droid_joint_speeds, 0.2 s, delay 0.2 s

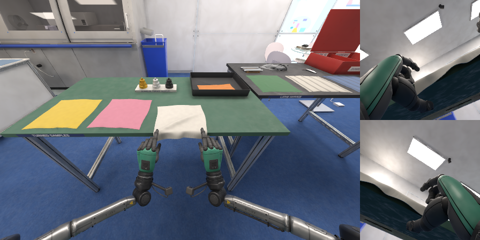R joints 37 40 -75 95 -104 -76 132, 533 -94 -10, 99 16 -1, 0 1 100, 53, tips 15 0 124, 15 93 126, 6 44 74, -10 40 66, -21 39 60. L joints 32 38 -68 93 -109 -73 136, 536 97 -19, 98 -17 0, 0 1 -100, 53, tips 15 0 124, 15 -93 125, 6 -44 75, -10 -40 66, -21 -39 59. Torso joints 166. Base. Head 0 28. Camera 190 0 395, 75 0 -66, 0 -100 0

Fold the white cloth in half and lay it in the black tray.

[0.07, -0.02, 0.04, -0.08, 0.03, 0.06, 0.06, 0.52, 0.000, 0.010, 0.000, 0.000, -0.005, 0.000, 0.000, 0.000, 0.000, 0.000, 0.000, 0.000, 0.000, 0.000, 0.000, 0.08, -0.02, 0.04, -0.07, 0.04, 0.07, 0.05, 0.53, 0.000, -0.005, 0.000, 0.000, 0.010, 0.000, 0.000, 0.000, 0.000, 0.000, 0.000, 0.000, 0.000, 0.000, 0.000, 0.000, 0.000, 0.000, 0.00, 0.00, 0.00]
